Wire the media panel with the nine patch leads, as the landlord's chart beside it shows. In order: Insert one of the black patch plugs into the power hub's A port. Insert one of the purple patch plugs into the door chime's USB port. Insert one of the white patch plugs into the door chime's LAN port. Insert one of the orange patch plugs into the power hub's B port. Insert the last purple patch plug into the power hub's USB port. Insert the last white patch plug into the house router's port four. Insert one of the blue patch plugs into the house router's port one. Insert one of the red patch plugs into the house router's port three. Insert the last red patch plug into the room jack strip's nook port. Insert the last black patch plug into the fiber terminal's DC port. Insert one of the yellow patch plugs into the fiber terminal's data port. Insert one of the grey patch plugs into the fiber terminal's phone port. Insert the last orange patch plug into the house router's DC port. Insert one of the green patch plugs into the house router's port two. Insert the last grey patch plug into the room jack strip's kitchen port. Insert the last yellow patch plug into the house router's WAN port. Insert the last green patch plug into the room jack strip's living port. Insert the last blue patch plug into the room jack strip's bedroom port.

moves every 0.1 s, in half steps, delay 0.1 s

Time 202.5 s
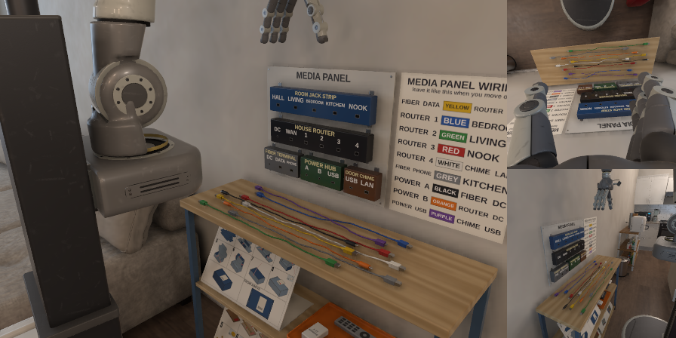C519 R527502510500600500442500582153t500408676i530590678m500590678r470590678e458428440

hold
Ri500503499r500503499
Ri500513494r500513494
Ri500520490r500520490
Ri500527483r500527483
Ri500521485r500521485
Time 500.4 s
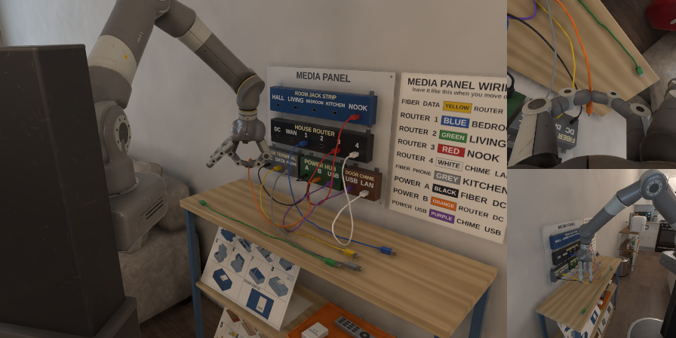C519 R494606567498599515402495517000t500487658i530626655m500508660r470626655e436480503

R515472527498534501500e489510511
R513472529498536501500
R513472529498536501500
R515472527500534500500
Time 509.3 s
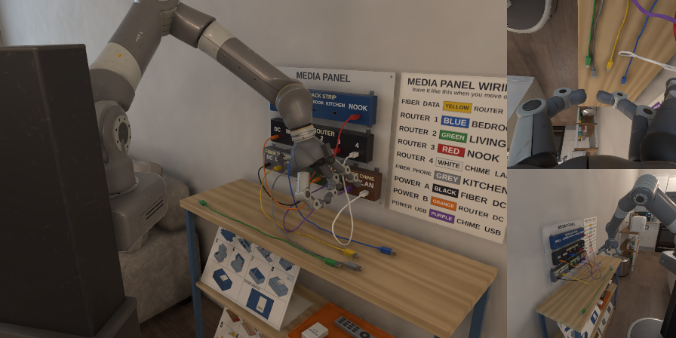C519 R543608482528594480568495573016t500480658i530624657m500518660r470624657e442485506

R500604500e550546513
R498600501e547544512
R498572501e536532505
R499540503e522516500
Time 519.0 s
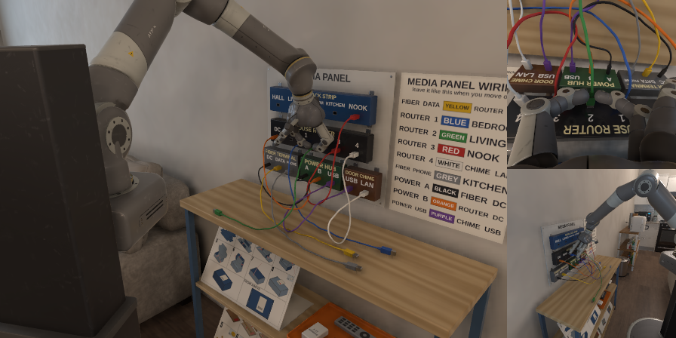C519 R545588554521593530427494568008t500484659i530624658m500515661r470626655e453476494

R507504508
R507502508
R507500508
R507498506
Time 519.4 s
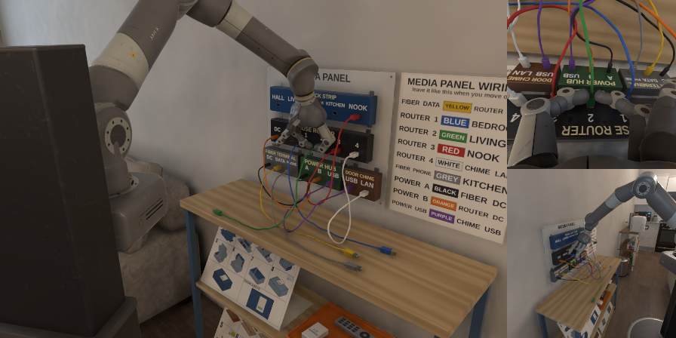C519 R547589555521593530427494568008t500484659i530624658m500515661r470626655e455477494

hold
R503500503
hold
hold
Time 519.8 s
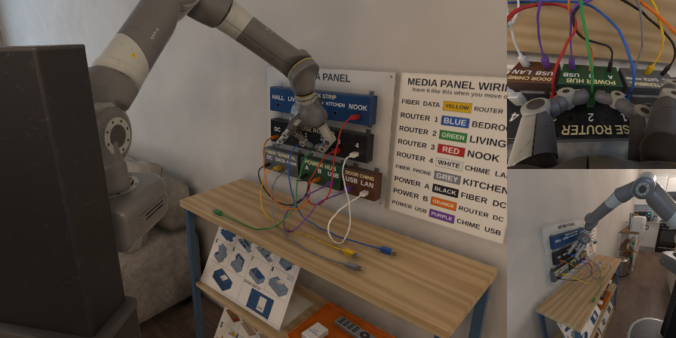C519 R547589556521593530427494568008t500484659i530624658m500515661r470626655e456478495

R507498506
R510498509
R513498512
R514500514
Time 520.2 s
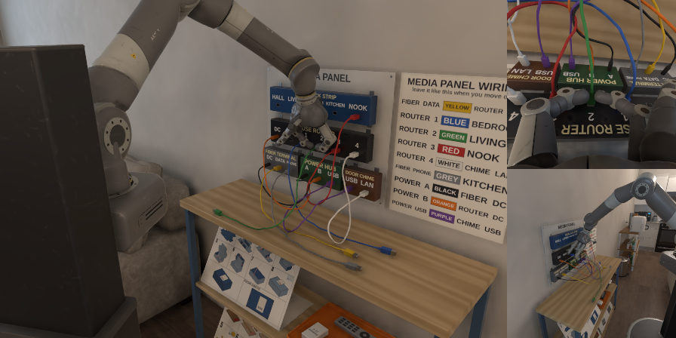C519 R548589556521593530427494568008t500484659i530624658m500515661r470626655e456478495

R515500516i500505495
R514502514
hold
R513500510
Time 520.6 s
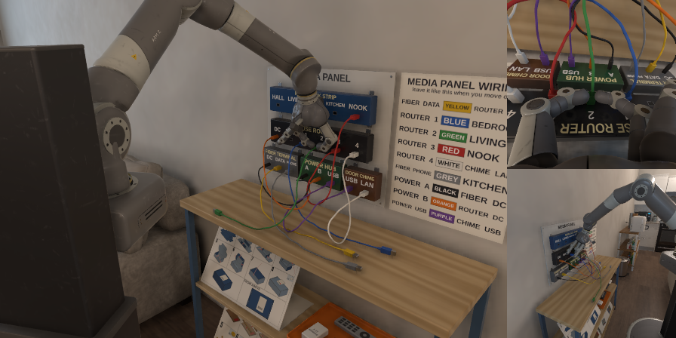C519 R549589557521593530427494568009t500484658i530625656m500516661r470626655e457480496

Ri500503497
hold
R510500509t500506497i500502498m500489495
R506500504t500502499i500501500m500496499
R503500501t500499500m500501500
R500500500t500498500m500502500
Rt500496500i500501499m500504500
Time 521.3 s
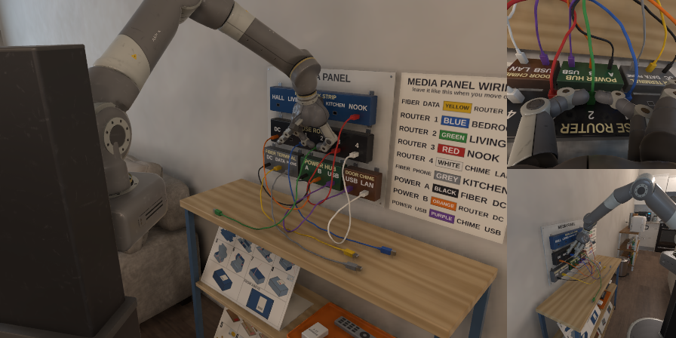C519 R549589557521593531427494568009t500484658i530625657m500516661r470626655e456479495

Rt500495500i500501499m500504500
Rt500495500m500504500r500499501
Ri500500499m500501499
hold
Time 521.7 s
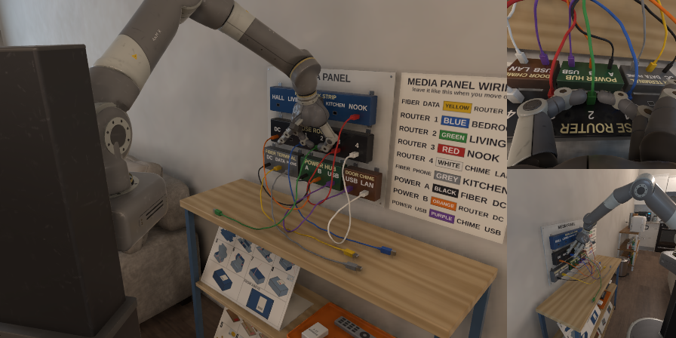C519 R549589557521593531427494568018t500479658i530625657m500521661r470626655e456479496

R499494496t500501500m500498500
R485462484i500505496m500498500
R471426470500502500500i500503497
R471408458500510500500i500504497
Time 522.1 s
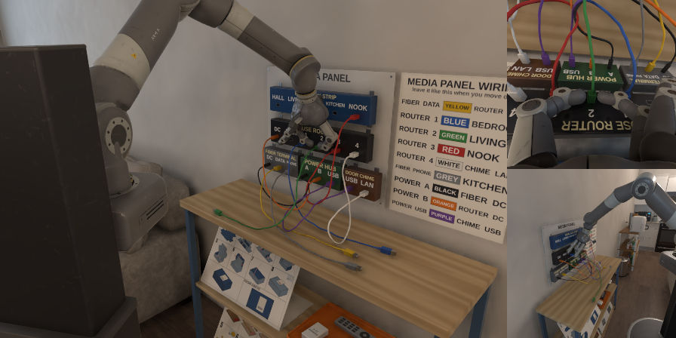C519 R548586556521593530427494568018t500479658i530620661m500520660r470625656e455477494

R481410450498520501500i500505496
R495414448499528503500i500504496e460460464
R506418448499532503500e468468467
R512432442498536501500e472478477
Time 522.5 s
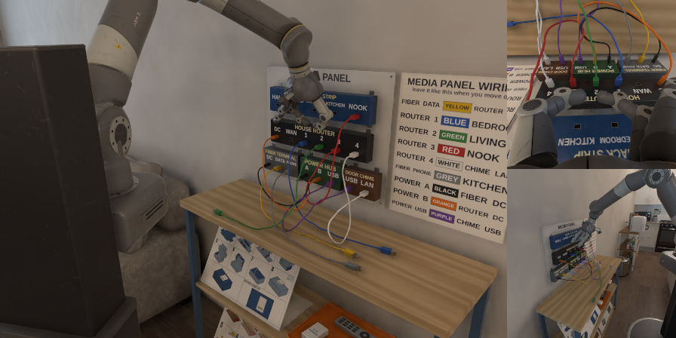C519 R544566546525593528437494577017t500479658i530624658m500519660r470625656e444465485

R512450437496536501500i500504496
R511470434496536501500i500503497
R513486428498538501500
R514496426498538501500
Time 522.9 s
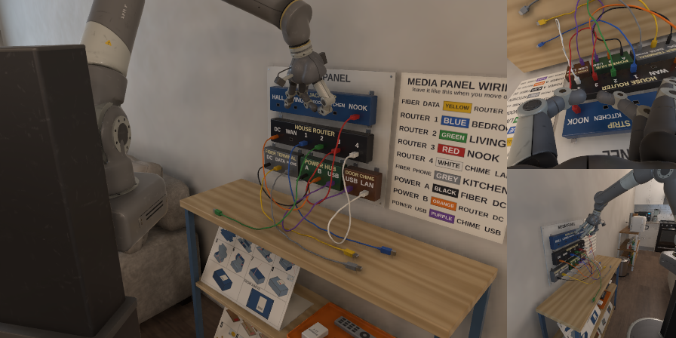C519 R546555532531593520460494591017t500479658i530621660m500519660r470625656e438461480

R512500427498536501500
R512500427498536501500i500503497
R512500427498536501500e495498498
R514500424498536501500
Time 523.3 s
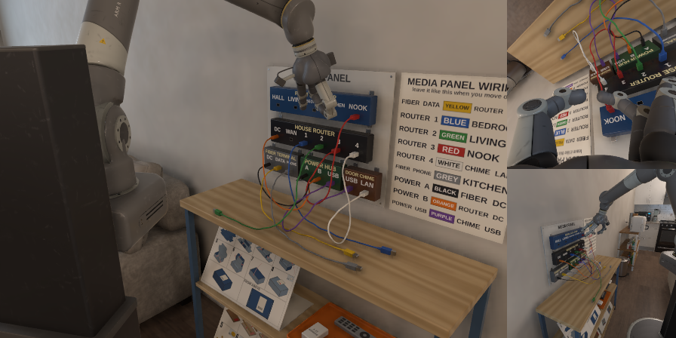C519 R549554515534593510487494599017t500479658i530620661m500519660r470625656e435460480

R514500424500536500500i500503497
R511502427500536500500
R511508429498536501500i500503497
R513530428499534503500i500507494
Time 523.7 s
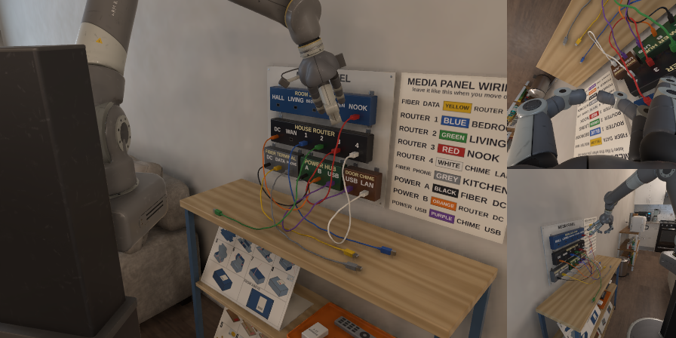C519 R552554498536593501515494599017t500479658i530618663m500519660r470625656e435460480

R513554433499532503500i500507494
R511576451498524501500i500505496e527524530
R505594468499516498500i500503497e530528529
R502600478499512498500e533532530
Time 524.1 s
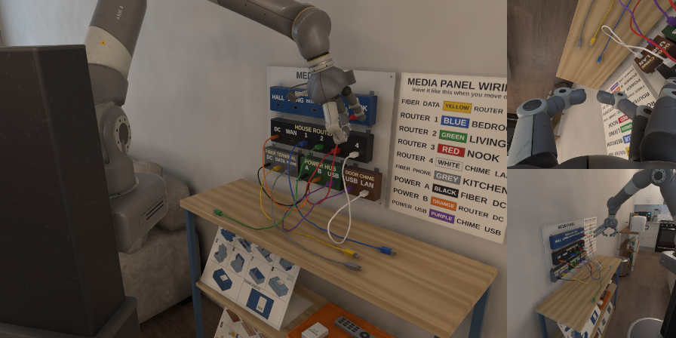C519 R555565484533594492537495593017t500479658i530623658m500519660r470625656e440465486

R502602482500510500500e538534531
R502604482500508500500i500503497e541536529
R502604482500508500500e544538526
R502602482500508500500i500504496e547540521
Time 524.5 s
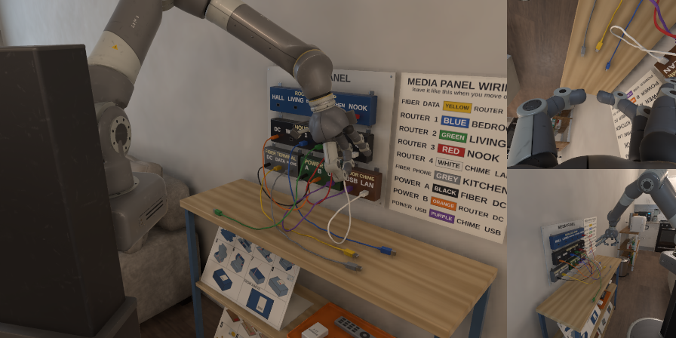C519 R556588479532594489545495589017t500479658i530622659m500519660r470625656e448473493

R502602484501508497500e550542517
R503604486501508497500e553544514
R501604487500506500500
R501604491500504500500
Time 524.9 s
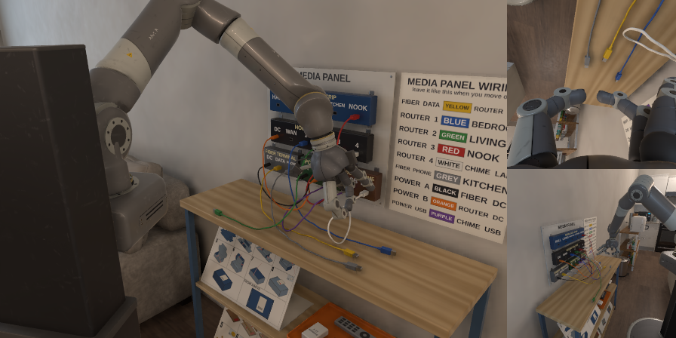C519 R556611475532594486552495585017t500479658i530622659m500519660r470625656e459483497

R500598496502502499500
R500570500
R498538501
R498516501
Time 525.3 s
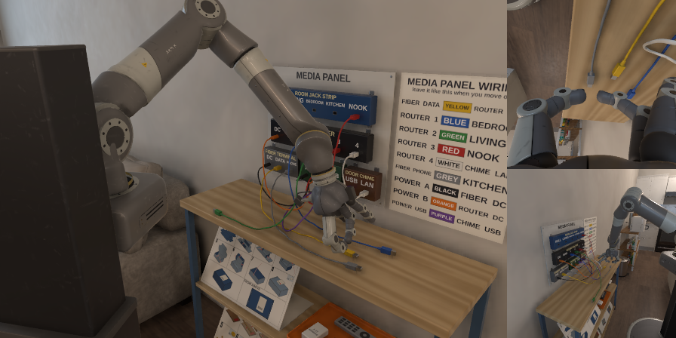C519 R557631474531594485554495584017t500479658i530622659m500519660r470625656e470494500

R499508503
hold
hold
hold
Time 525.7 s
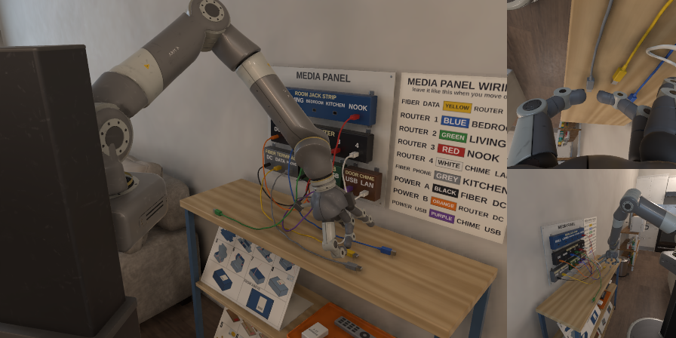C519 R556634474531594486554495584017t500479658i530622659m500519660r470625656e472495499

hold
R502524499e519510495
R504548500e531522492
R504548500500498500500
R500536500
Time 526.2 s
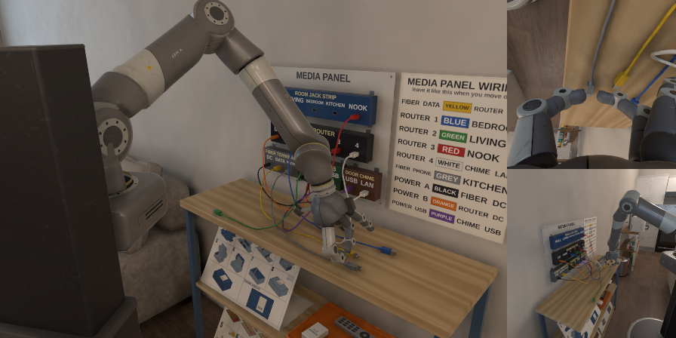C519 R557639474531594486554495584017t500479658i530622659m500519660r470625656e475497498

R498520501
R500512500
Ri500503497
R500506500
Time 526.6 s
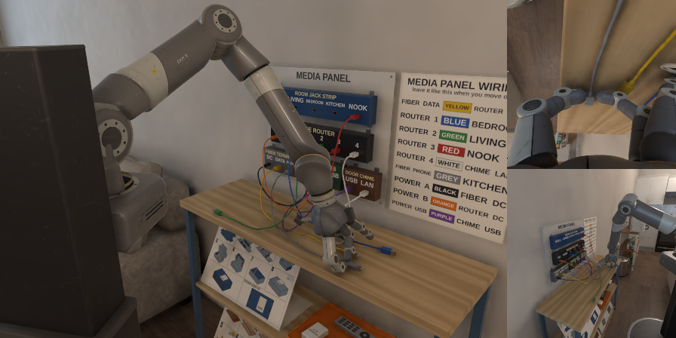C519 R557644474532594487553494585016t500479658i530622659m500518660r470625656e479500497

hold
hold
Rt500504500m500497501
Rt500505500i500503497m500496501
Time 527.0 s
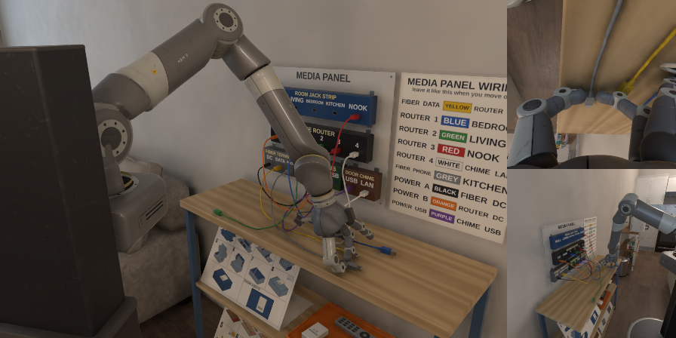C519 R557644474532594487553494585016t500479658i530622660m500518659r470625656e479499496

Rt500505500
Rt500505499m500495500
Rt500502498m500495498r500499501
Rt500509494i500499500m500485491r500495505
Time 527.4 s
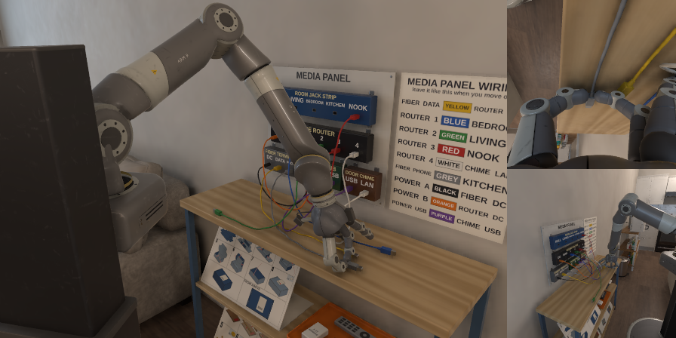C519 R557644474532594487553494585009t500483659i530621660m500515661r470625656e479499496

Rt500514491i500496503m500477485r500493506
Rt500516490i500493506m500475483r500493506
R499502498i500492506r500492506
R499494496i500491506r500492506
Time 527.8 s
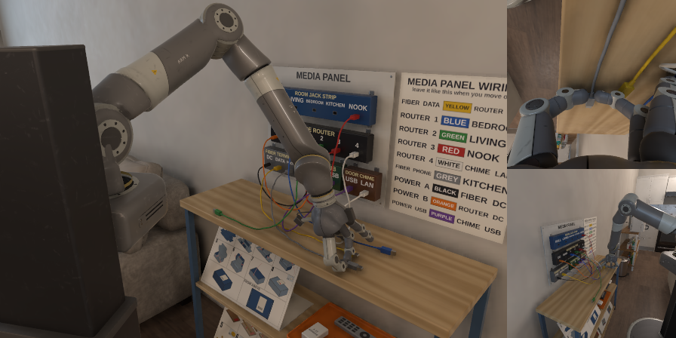C519 R557645475532594487553493585009t500483658i530618662m500515660r470619662e479499496

R499484496i500491507m500474483r500492506
R497478499t500517489i500492505r500492505
R500476500i500492505r500492505
R500476500r500493504
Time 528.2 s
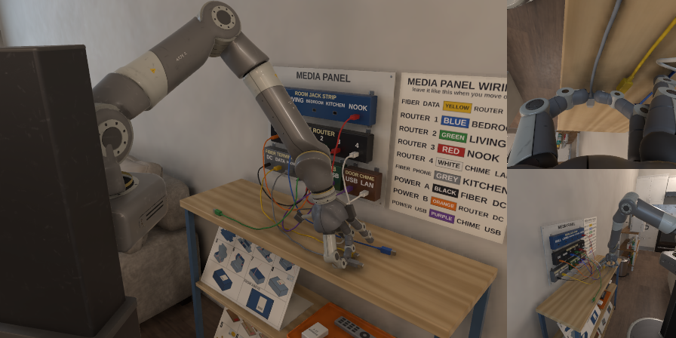C519 R557641474532594487553494585008t500483659i530610669m500514660r470609669e477498497

R499478498i500493504r500493504
hold
R500496500i500495502r500495502
hold
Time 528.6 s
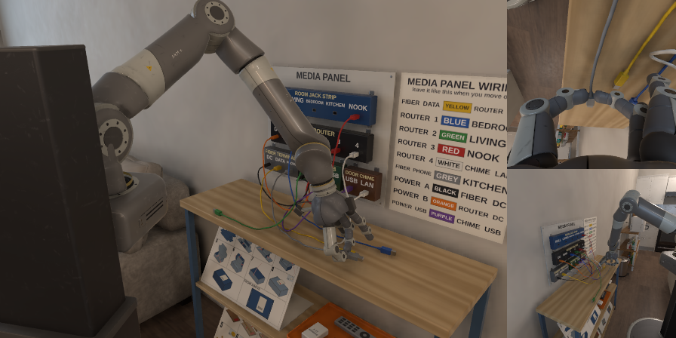C519 R557637474531594487553494585008t500483659i530602673m500514660r470601674e474496498

Ri500496501m500475484r500497501
Ri500496502r500497501
Ri500509495r500509496
Ri500515492r500515492
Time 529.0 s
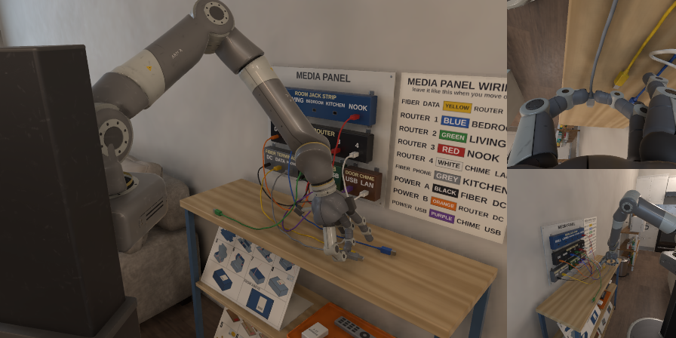C519 R557637474531594486553495585008t500483659i530597675m500514660r470596675e474496498

Ri500515491r500515491
Ri500514490r500514490
Ri500514490r500514490
Ri500511492r500513490
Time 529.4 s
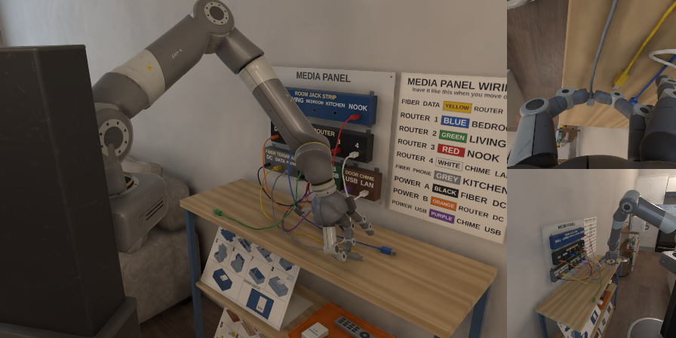C519 R557637474531594486553495585008t500483659i530616664m500514660r470616664e474496498

Ri500508493
Ri500503497
hold
hold
R492458497504500505500
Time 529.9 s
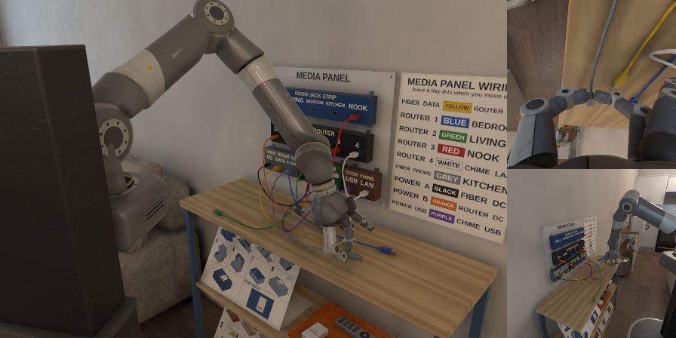C519 R557637474531594486553495585008t500483659i530623658m500514660r470624657e474496498

R484418493509498512500e475434469
R472414487514498520500e487428449
R460434481517498528500e502438439
R447442473516496530500e499440436
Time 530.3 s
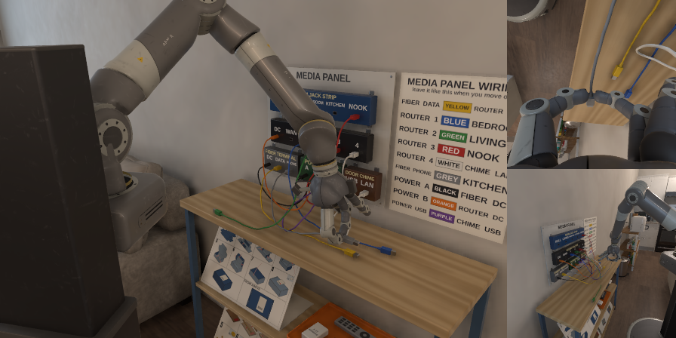C519 R552623473521598494552494585008t500483659i530623658m500514660r470624657e471485492

R431444465514494525500e489438438
R421448457508494516500e470438445
R420452458503490507500e452440454
R427444477500480504500
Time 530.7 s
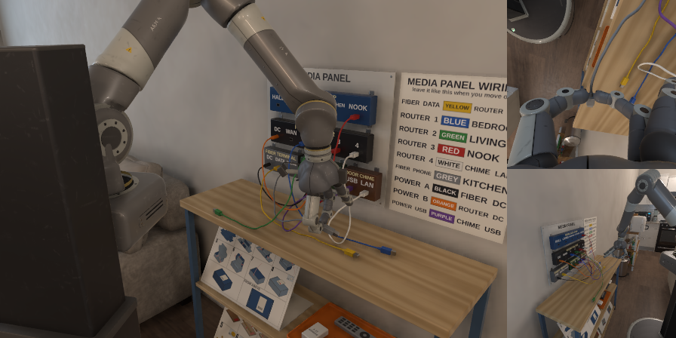C519 R537611465507600503549494587008t500483659i530623658m500514660r470624657e467471479

R438432500499472503500
R457432521496466501500
R472434534496464501500
R481434540496464501500
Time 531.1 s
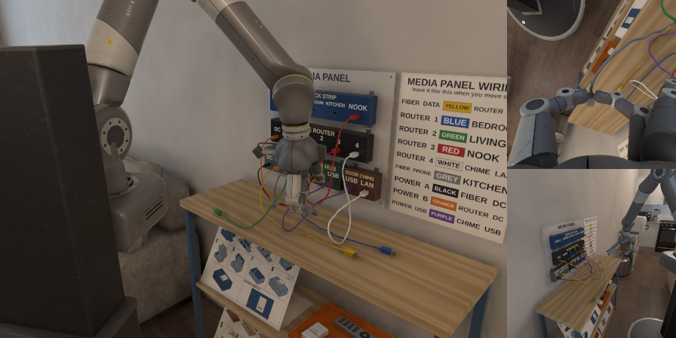C519 R525597466507600504528495596008t500483659i530623658m500514660r470624657e452459470

R483434539498464501500e454472460
R482434541498464501500e460474453
R482434541498464501500
R482436541498464501500
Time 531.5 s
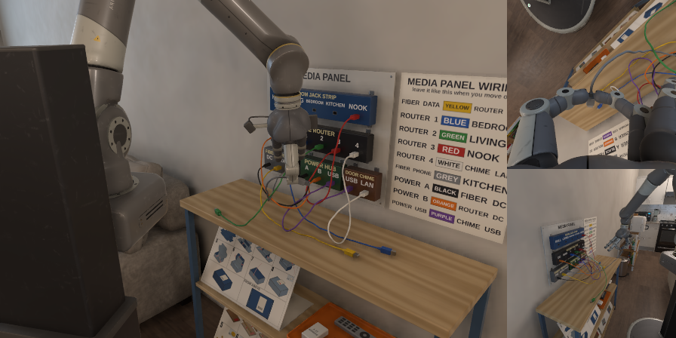C519 R521582475506600504501496600008t500483659i530623658m500514660r470624657e441452461

R483436539498464501500
R483436539497464499500
R484434541499464498500
R482436541500464500500
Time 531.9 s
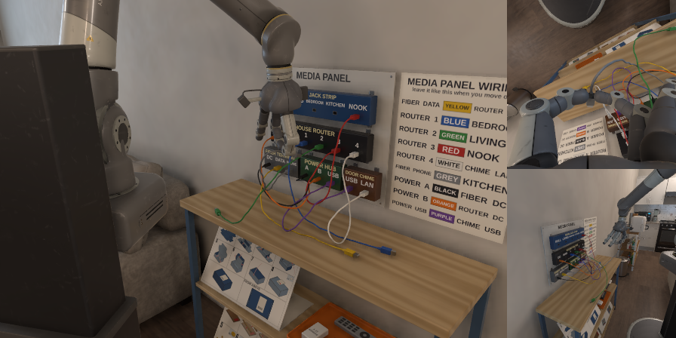C519 R517568484506600504473498596008t500483659i530623658m500514660r470624657e435448450

R485438544500466500500
R498446556500466496500
R516458569503468492500
R535480579506474489500
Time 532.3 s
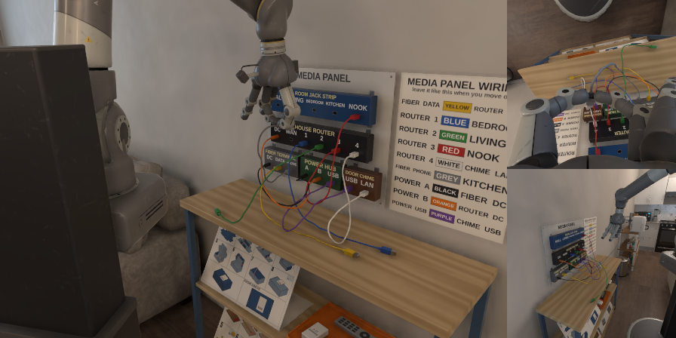C519 R515554495508599506448498585008t500483659i530623658m500514660r470624657e432447443

R550498586509480486500
R558510585511484485500
R561514581513488484500
R563516581513490484500
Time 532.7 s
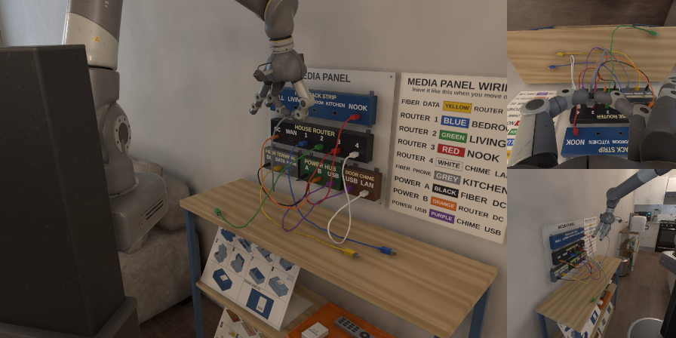C519 R526554514516598514436499577008t500483659i530623658m500514660r470624657e434450457

R563516581513490484500
R563518581514490486500
R564518576512490487500
R561518564509494490500
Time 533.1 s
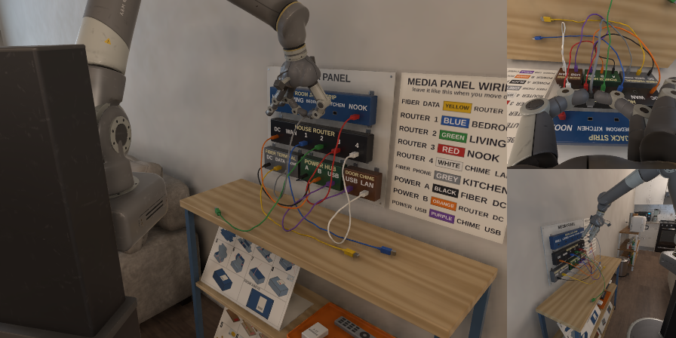C519 R540558532523594524429499571008t500483659i530623658m500514660r470624657e441457471

R552518551507498495500e541530534
R533512530
R515504511
R505500502
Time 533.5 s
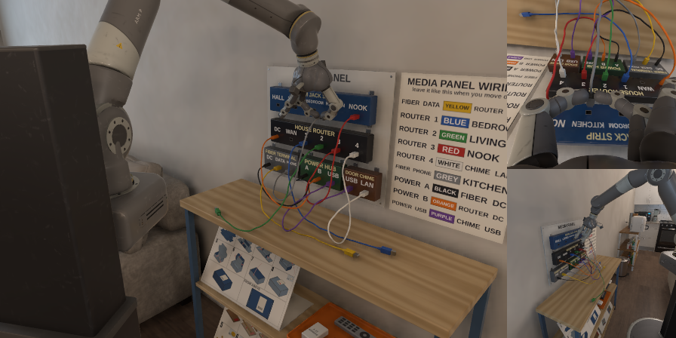C519 R549561542525593527428499569008t500483659i530623658m500514660r470624657e449463480

hold
R502500499
hold
hold
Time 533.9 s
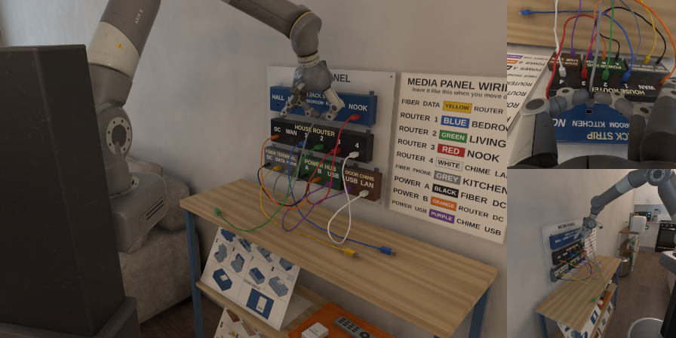C519 R550561542526593528428499569008t500483659i530623658m500514660r470624657e449464480

R512494508499500498500
R522490517
R520494518499502498500
R511502513
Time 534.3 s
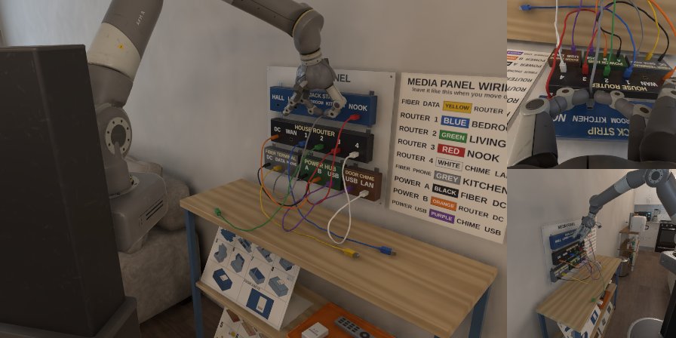C519 R552560544527592527428500570008t500483659i530623658m500514660r470624657e450465482

R507504508502500499500
R509504507
R510502509
R507500508
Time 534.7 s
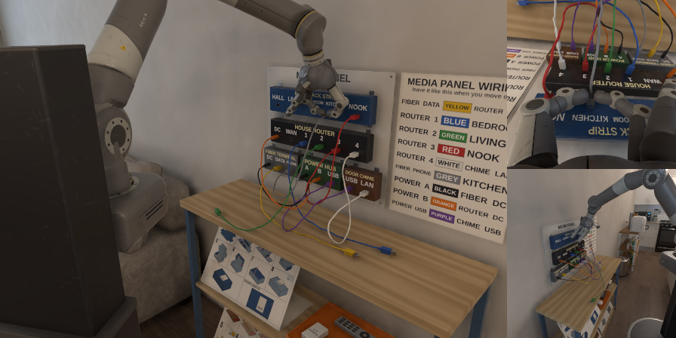C519 R554561546527592528428500570008t500483659i530623658m500514660r470624657e452467484

hold
R504500505
hold
R503500503
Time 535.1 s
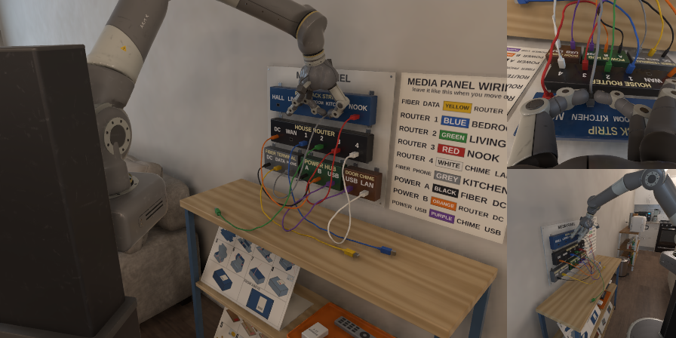C519 R555561547527592528428500570008t500483659i530623658m500514660r470624657e452468484

hold
hold
R506500504
R509500507
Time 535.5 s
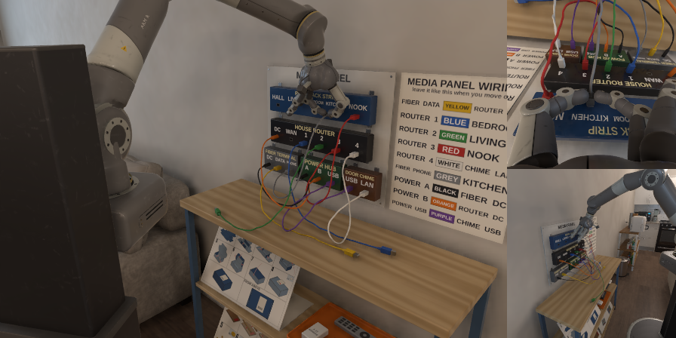C519 R555561547527592528428500570008t500483659i530623658m500514660r470624657e453468484

R511498511
R514500514
R515500516
R514500514
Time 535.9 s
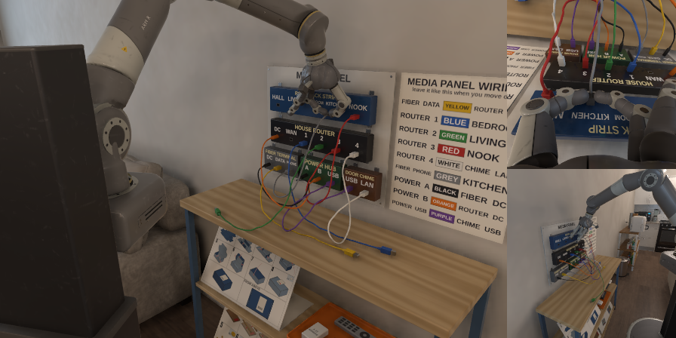C519 R556560548527592528428500570008t500483659i530623658m500514660r470624657e454469485

R513498512
hold
hold
hold
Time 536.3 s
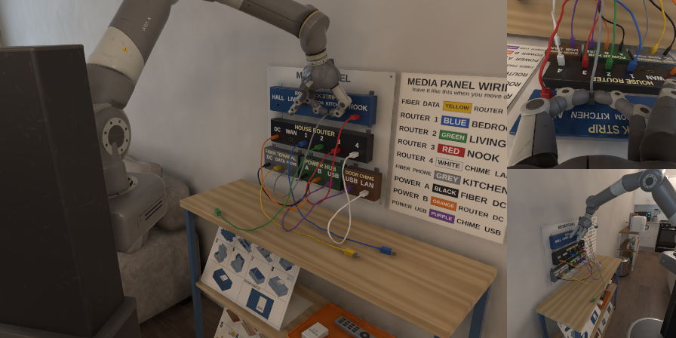C519 R557560549527592528428500570008t500484659i530623658m500515661r470624657e454470486

hold
R506500504t500509495m500486493
R500500500t500501500i500501500m500499500r500501500
Rt500498500m500501500
Rt500497500m500503500
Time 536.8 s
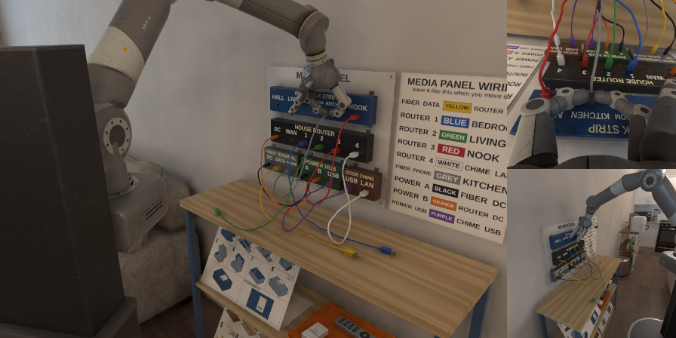C519 R557560549527592528429500570008t500483659i530624658m500515661r470624657e454469485

Rt500495500m500504500
Rt500494500m500505500
Rt500496499m500504499
Rt500498499i500501499m500502499
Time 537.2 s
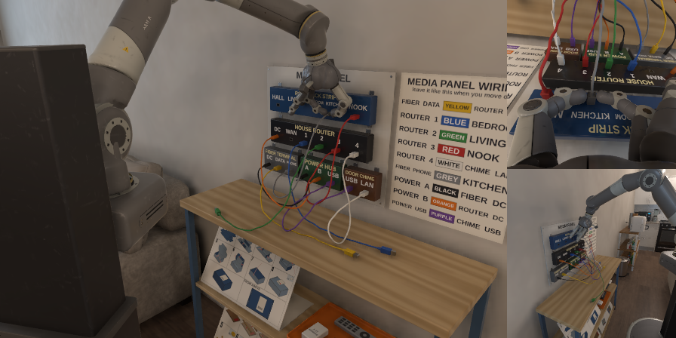C519 R557561549527592528429500570017t500479659i530624658m500519661r470625657e454469486

R497494497t500501500m500498500
R483462485t500502500m500498500
R465432466500502500500
R452452441500514500500
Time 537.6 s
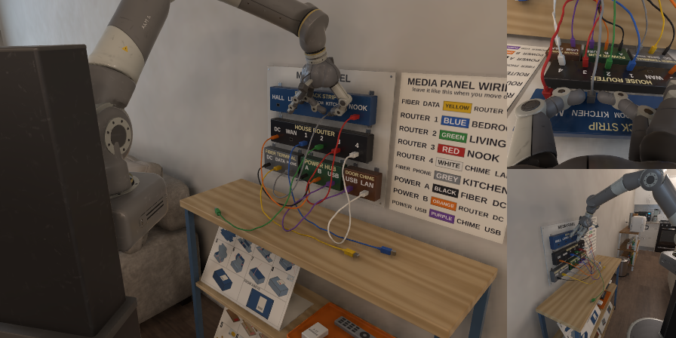C519 R555557548527592528428500570018t500478658i530624657m500519660r470625657e452467484

R443496425499524503500
R446530420499532503500e447464456
R449542417499536503500e453470460
R450544414499538503500e455478468
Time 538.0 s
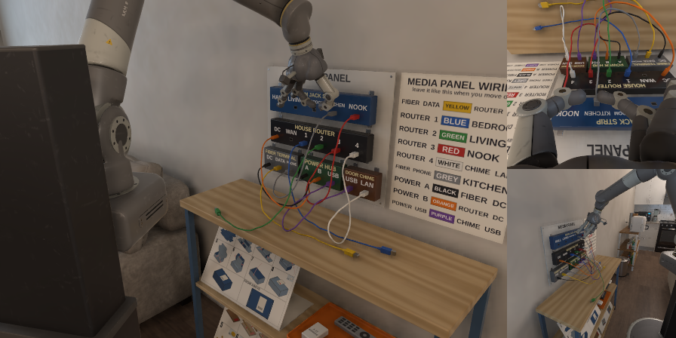C519 R544554533531592524441499580017t500479658i530625657m500519660r470625657e440457473

R449546419499538503500e458482474
R453544424499536503500
R461540427499536503500
R473532435498536501500e463504514
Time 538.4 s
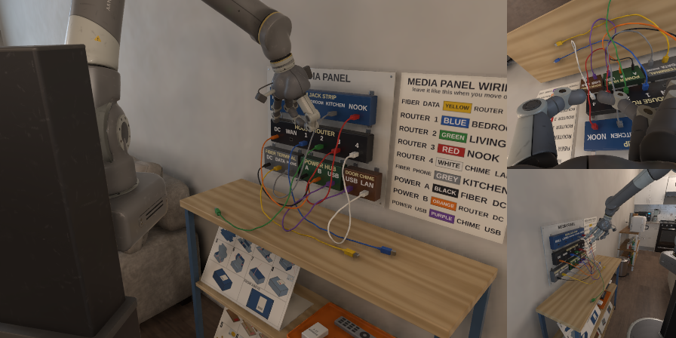C519 R534563514535592515465497594017t500479658i530625657m500519660r470625657e431453466

R484524448498536501500e460516541
R498514462499538503500e464528561
R510508470499538503500e472538571
R518502476500536500500e485536566
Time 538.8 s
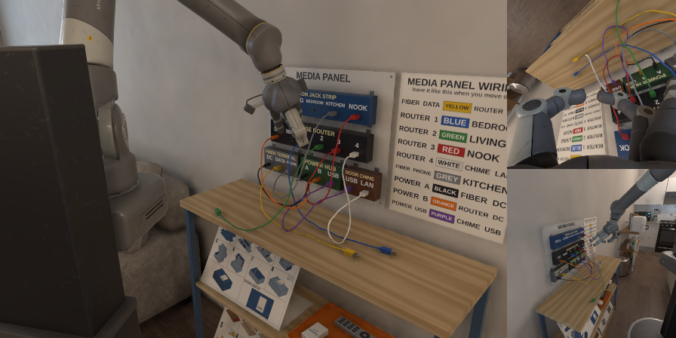C519 R530569502537593505493497600017t500479658i530625657m500519660r470625657e423455472

R521500477500536500500e495530553
R521500477501536502500
R522500479501536502500
R522500479500536500500
